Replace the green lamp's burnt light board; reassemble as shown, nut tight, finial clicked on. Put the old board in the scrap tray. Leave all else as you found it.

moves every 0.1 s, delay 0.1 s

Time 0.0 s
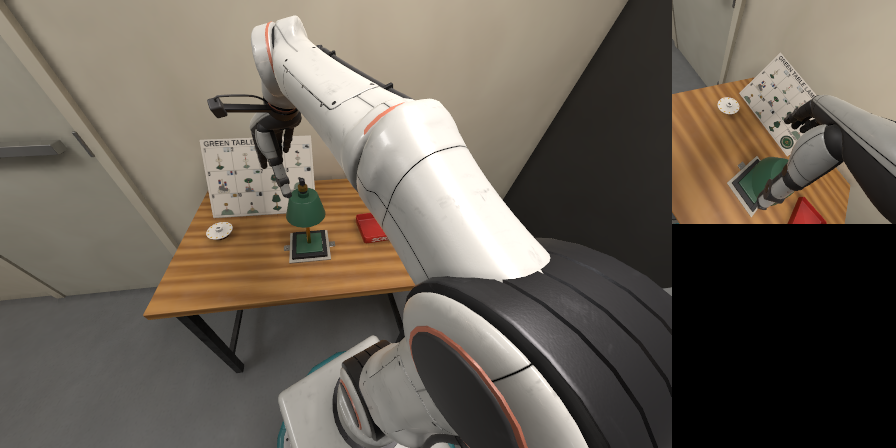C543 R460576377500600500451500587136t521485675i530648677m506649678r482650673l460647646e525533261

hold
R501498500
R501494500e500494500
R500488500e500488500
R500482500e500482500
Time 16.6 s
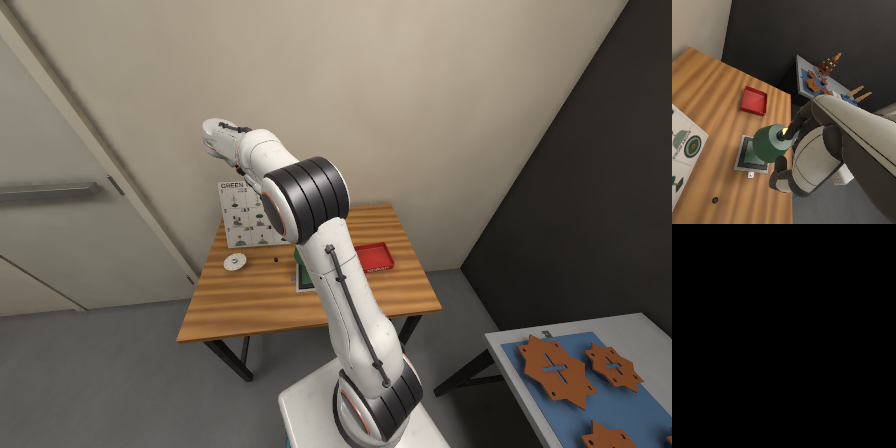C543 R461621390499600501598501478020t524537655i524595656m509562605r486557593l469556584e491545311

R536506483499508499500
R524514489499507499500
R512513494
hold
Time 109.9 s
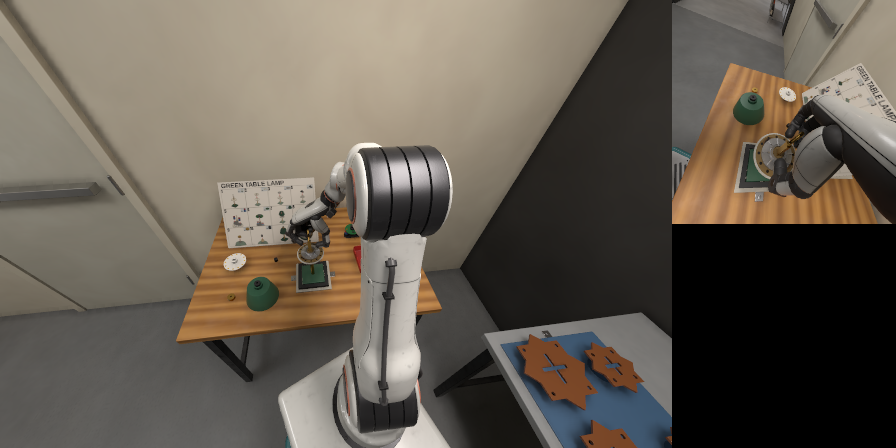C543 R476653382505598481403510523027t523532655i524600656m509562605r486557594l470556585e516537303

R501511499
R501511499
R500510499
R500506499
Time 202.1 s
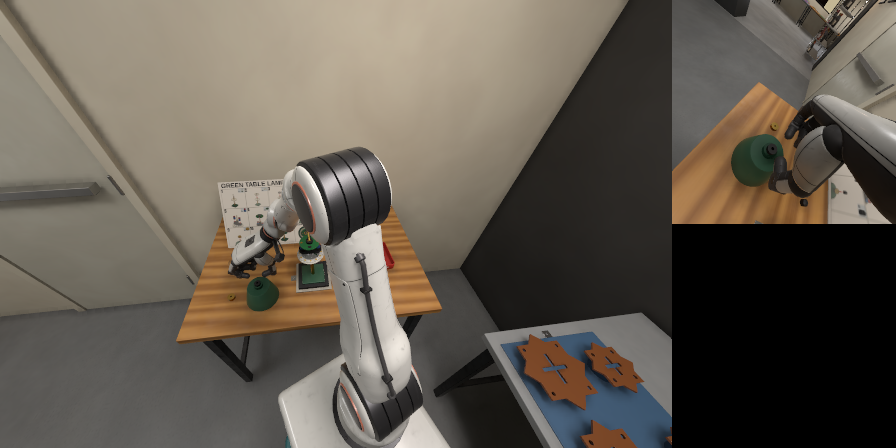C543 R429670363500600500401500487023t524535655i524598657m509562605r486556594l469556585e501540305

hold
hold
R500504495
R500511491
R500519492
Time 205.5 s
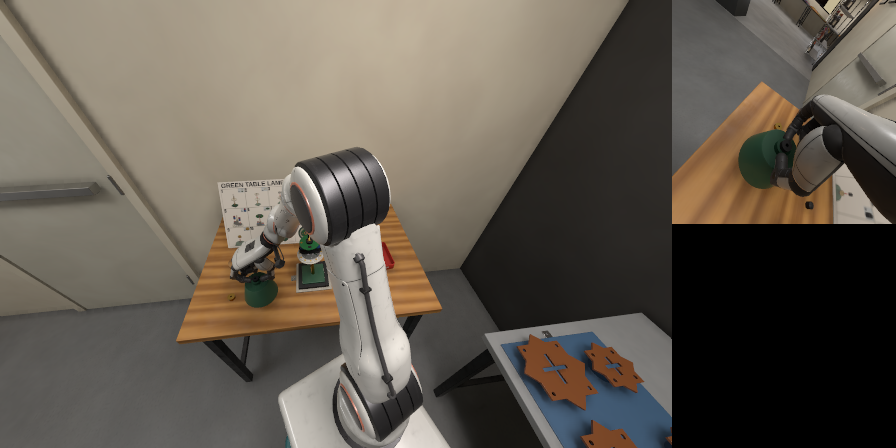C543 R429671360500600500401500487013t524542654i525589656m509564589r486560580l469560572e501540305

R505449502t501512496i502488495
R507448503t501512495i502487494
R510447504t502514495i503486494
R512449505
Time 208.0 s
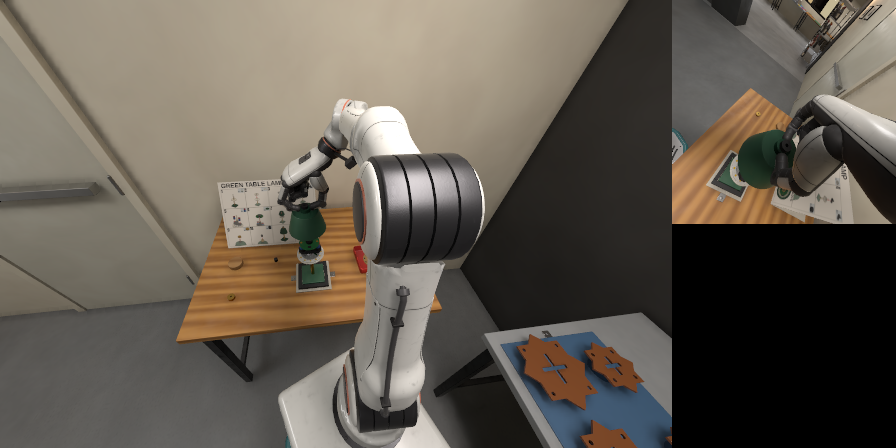C543 R475611383500600500401500487013t524542655i526588656m509564589r486561579l469560572e518534292

R501527499
R501529499
R501528500
R501523499
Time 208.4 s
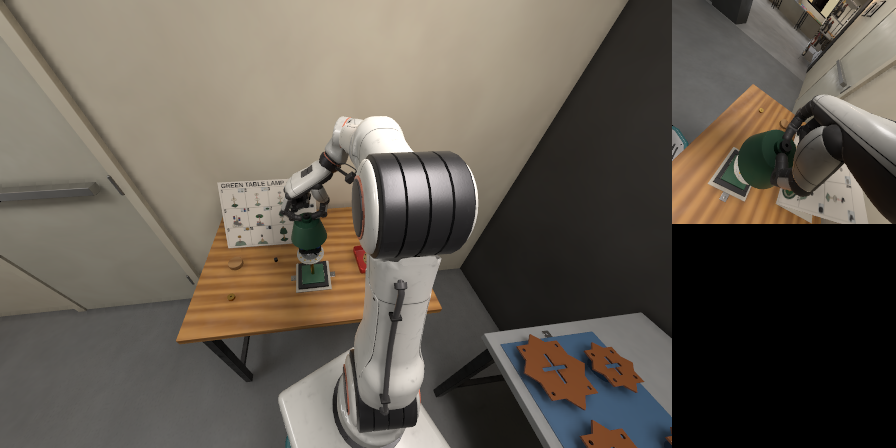C543 R476622383500600500401500487013t524542655i526588656m509564589r486561579l469560572e517534294

R500515499
R500510499
R501507499
hold
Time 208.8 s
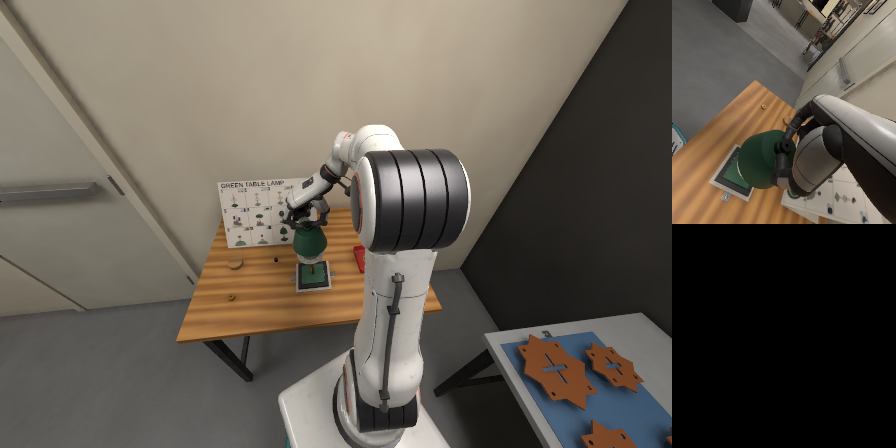C543 R476631383500600500401500487013t524542655i526588656m509564589r486561579l469560572e517535296

hold
hold
hold
R500502499
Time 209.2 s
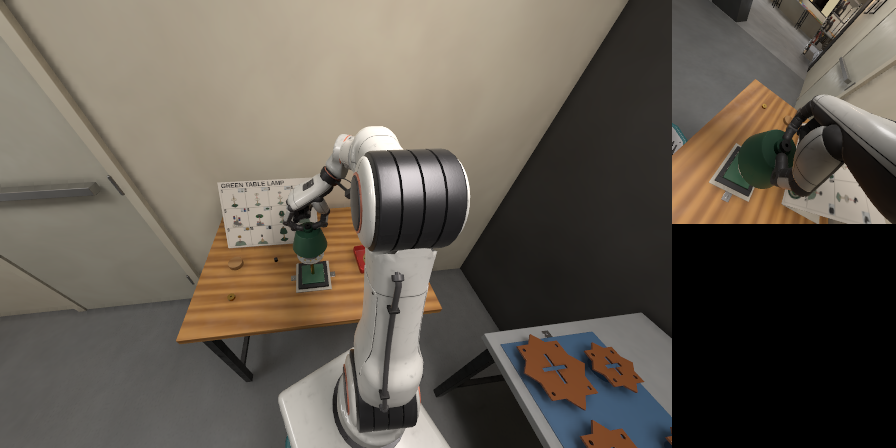C543 R476632383500600500401500487013t524542655i526588656m509564589r486561579l469560572e517535296

R500506499
R501507500
R501505500
R501503499
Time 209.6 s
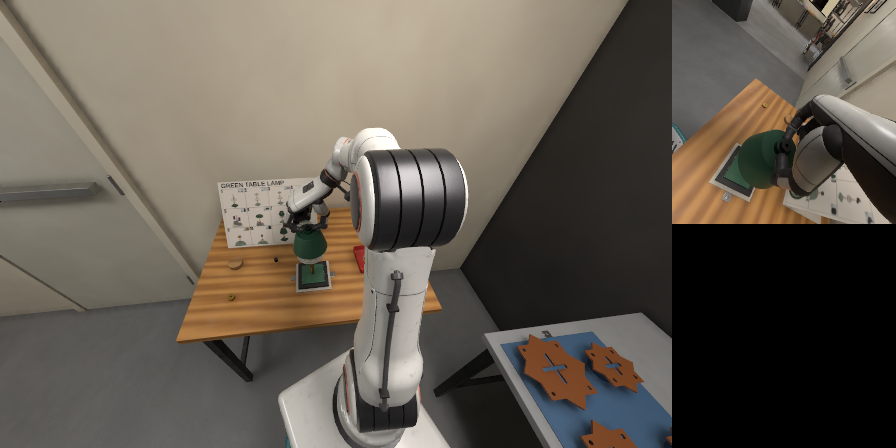C543 R476634383500600500401500487013t524542655i526588656m509564589r486561579l469560572e517535297

hold
Rt503514495i501487494
hold
hold
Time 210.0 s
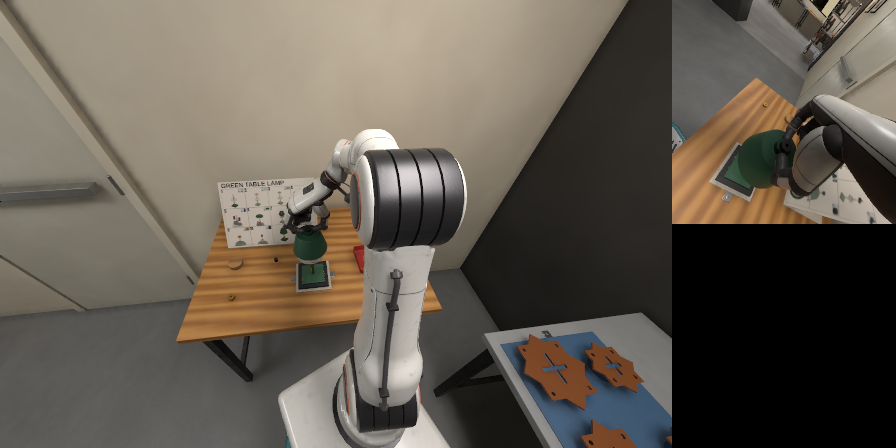C543 R476635383500600500401500487013t524542655i526588656m509564589r486561579l469560572e517535297

R501507499
R501514499
R501515500
R501510500
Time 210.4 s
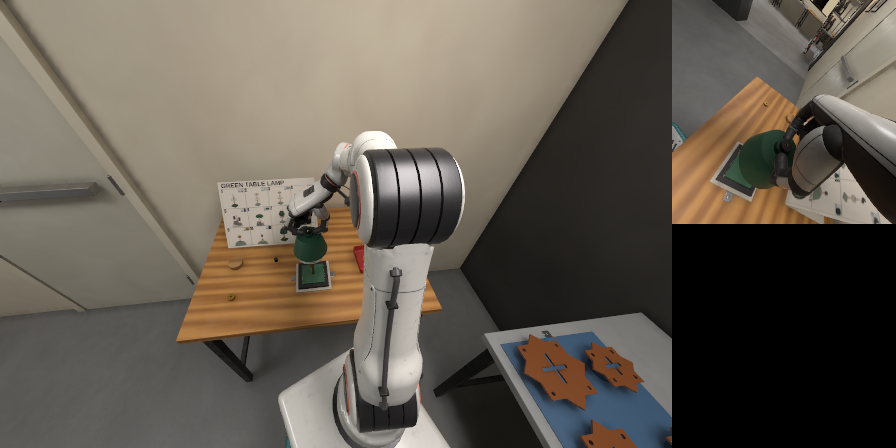C543 R476638383500600500401500487013t525542655i525588656m509564589r486561579l469560572e517536298

R501508499
R501506499
hold
hold
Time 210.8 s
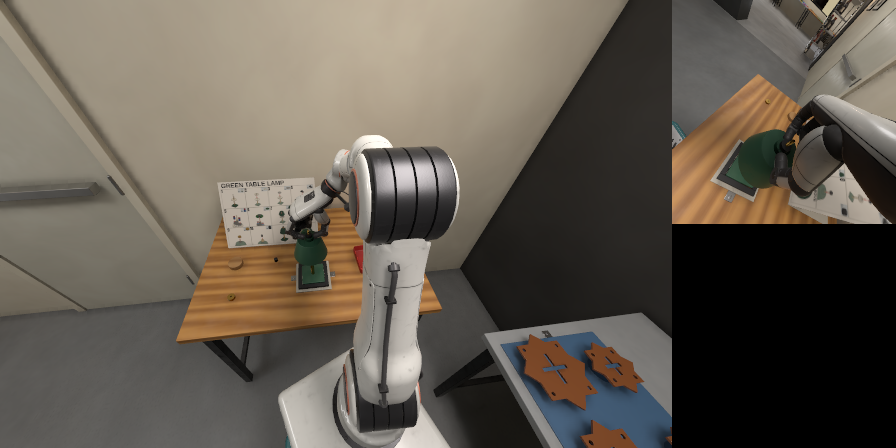C543 R476643383500600500401500487013t525542655i525588656m509564589r486561579l469560572e517536300

hold
R501499499t501507497i501493497
Rt500500499i500499500
Rt500499500i500501500
Rt500498500i500501500
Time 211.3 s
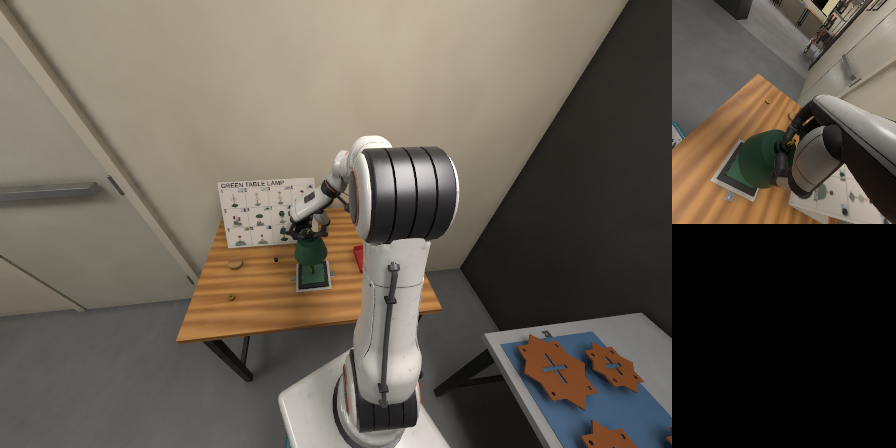C543 R476643383500600500401500487014t525541655i525589656m509564589r486561579l469560572e517536300

Rt500498500i500502500
Rt500497500
Rt499494500i499507499m500498506r500498505l501498505
Rt499497500i499508499m500497510l500498504
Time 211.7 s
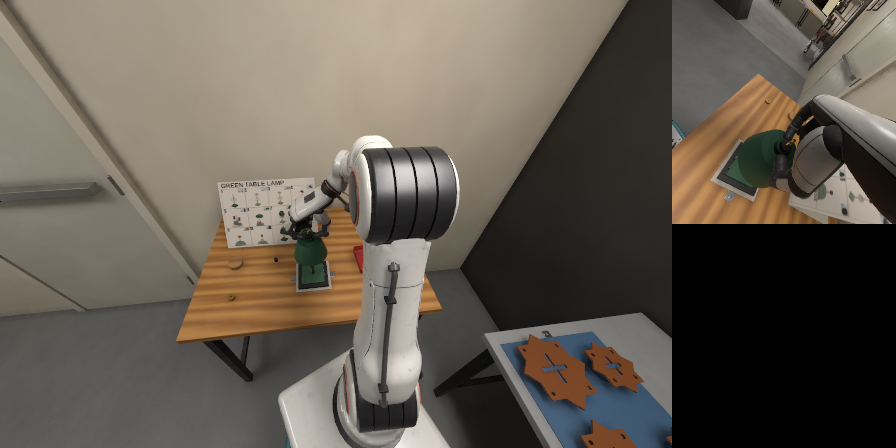C543 R476643383500600500401500487019t525538655i525592657m509564589r486561579l469560572e517536300

Ri499506500m500498512r500497510l501497508
Ri500501500m500500509l500499503
R500496499m500501506r500500505l502497505
R500491499i500499500m500501504r500500503l501498504
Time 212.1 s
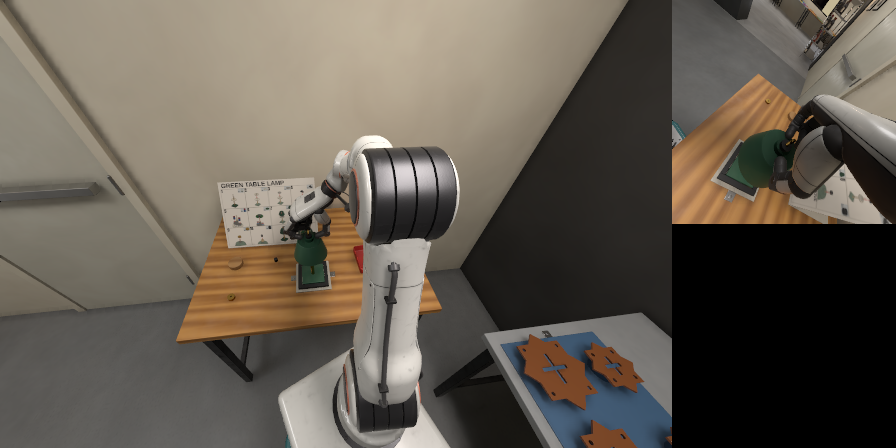C543 R476643383500600500401500487023t524535655i524598656m509562602r486558589l469557579e517536300

R500483499r500500503
R500476499l500500502
R500471500r500499502l500501502
R500468500
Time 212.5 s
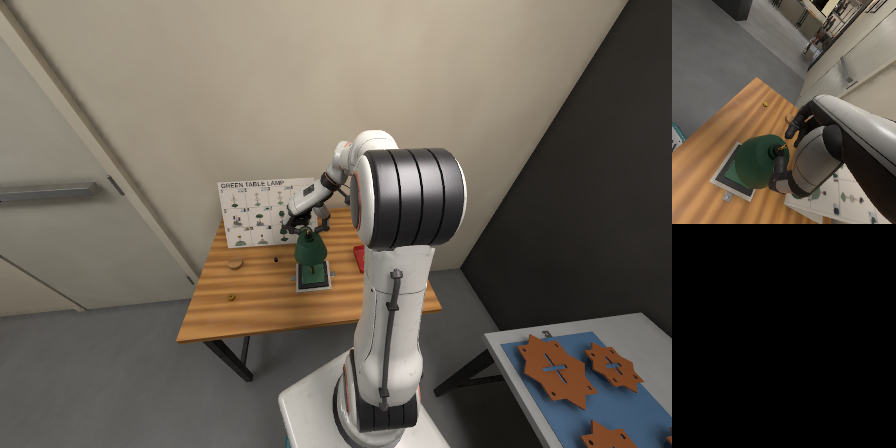C543 R476635383500600500401500487023t524535655i524598656m509562605r486558592l470555583e517535297

R495470497t500501500i500499500
R484475494t500506498i501495498m500500498r500500498l501501499
R471482490t500502500i500499500m500499500r499500500l501500500
R458489486t501506498i501495498m500500498r500501498l501500498
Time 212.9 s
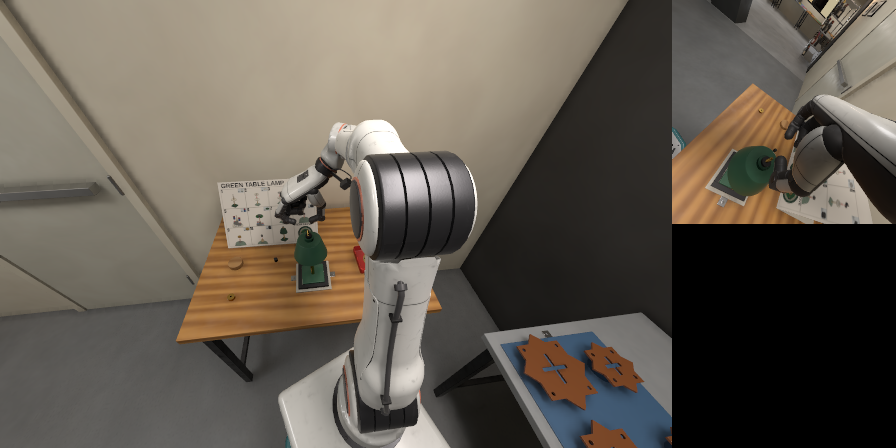C543 R471623382500600500401500487019t524538654i524595655m509562604r486557593l470556584e517534293

R451497483t500499501i500501501m500500502r500500501l500500501
R449502482t500502500i500497500m500500499r500501500l500500499
R450507482t500497501i500502501m500500502r500500502l500500502
R450512482i500501501
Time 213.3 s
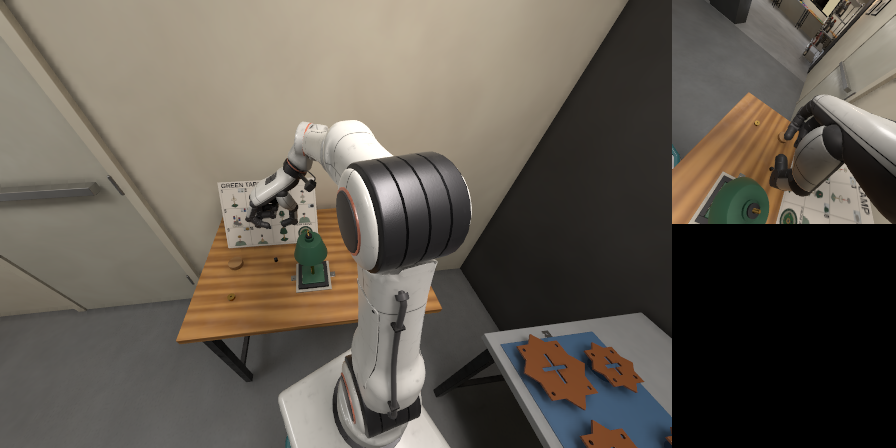C543 R450622375501600500401501487017t524540654i524594656m509562604r486557593l470556583e514534290

R451516483500500502500
R453521484
R455526484
R458529485
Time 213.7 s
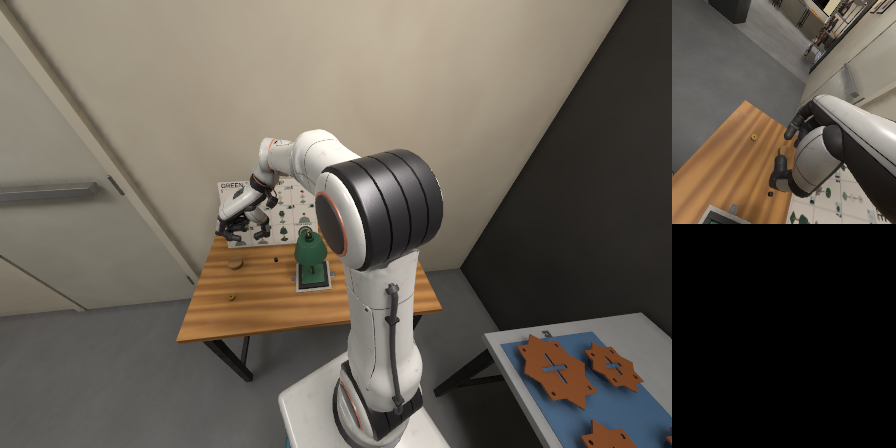C543 R429630368502600500401502486019t524538654i524596657m509562605r486557594l470556585e509535293

R461533486
R464537487
R468542489
R472545490
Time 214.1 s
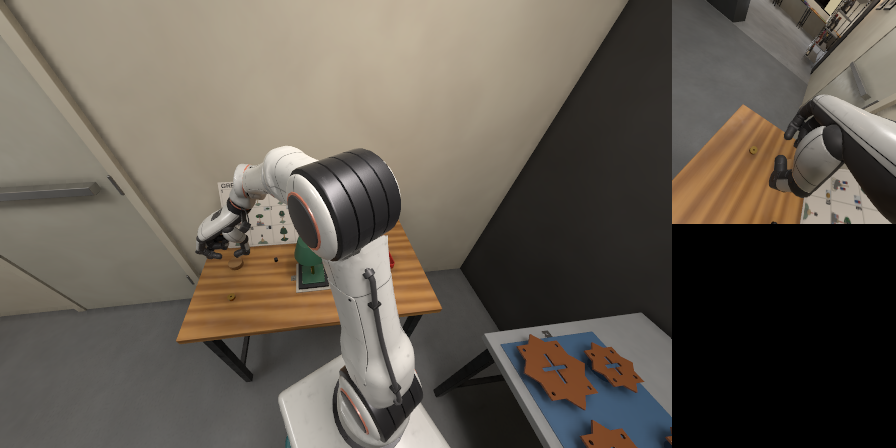C543 R412645362501600499401501486019t524538654i524596657m509562605r486557594l470556585e502537298

R477548492
R482550493501501501500
R486551495
R490553496
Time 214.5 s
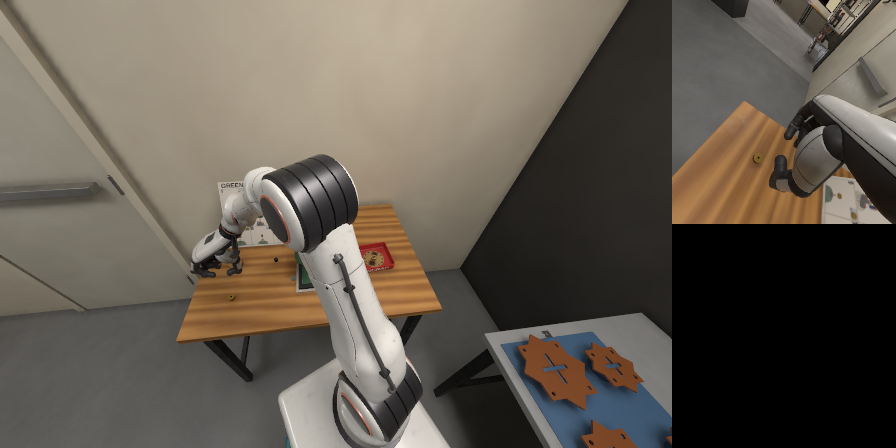C543 R402666359502600499401502487019t524538654i524596657m509562605r486557594l470556585e492543305

R494552497
R498548498
R501536499
R502519500
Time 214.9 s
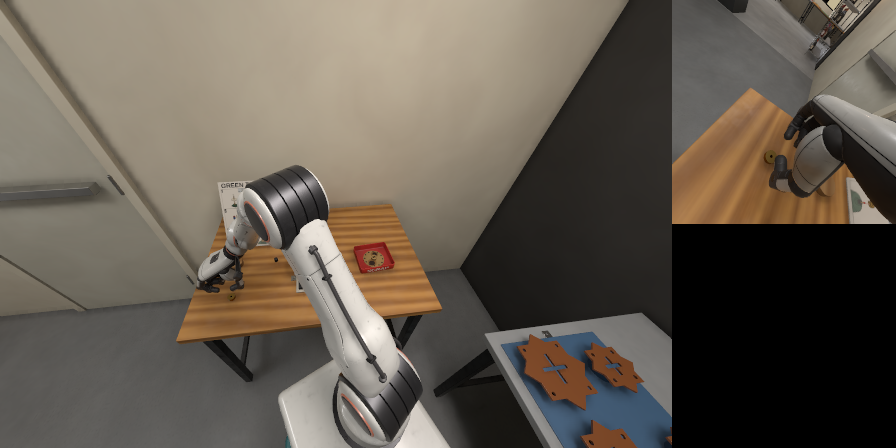C543 R399687358501600499401501487019t524538654i524596657m509562606r486557594l470556585e482551314

R502506500
R502501500
hold
hold
